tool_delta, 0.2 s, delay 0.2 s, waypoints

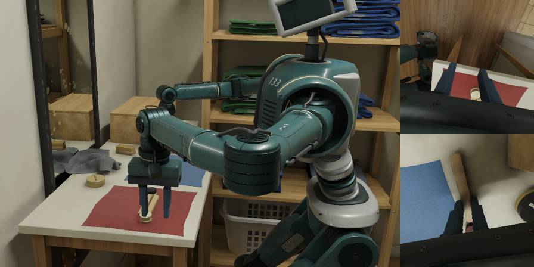R -116 523 1473, 1 100 1, 11 -1 99, 15. L -91 450 842, 0 100 0, -99 0 12, 39. Base. Camera 542, 1 30 95, 100 -2 0

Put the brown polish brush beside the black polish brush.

R498498477500499500495 L500500500500500500500 B501500500
